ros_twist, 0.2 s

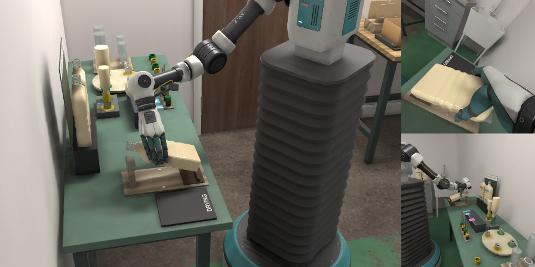R 545 -212 122, -11 8 -99, 56 83 0, 96, tips 14 -11 123, 21 106 123, 4 106 125, -12 107 122, -28 105 102. Base. Camera 1414 731 987, -63 -56 -53, -67 74 1

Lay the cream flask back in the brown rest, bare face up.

twist: {linear: {x: 0.011, y: 0.005, z: -0.026}, angular: {x: -0.01, y: 0.03, z: -0.06}}
gripper: {position: 0.087}
thumb: {thumb_x: 0.007, thumb_y: -0.002, thumb_z: -0.001}
index: {index_x: 0.000, index_y: 0.006, index_z: -0.002}
middle: {middle_x: 0.000, middle_y: 0.000, middle_z: 0.000}
ring: {ring_x: 0.000, ring_y: 0.000, ring_z: 0.000}
little: {little_x: 0.000, little_y: 0.000, little_z: 0.000}
cmd_vel: {linear: {x: 0.000, y: 0.000}, angular: {z: 0.00}}
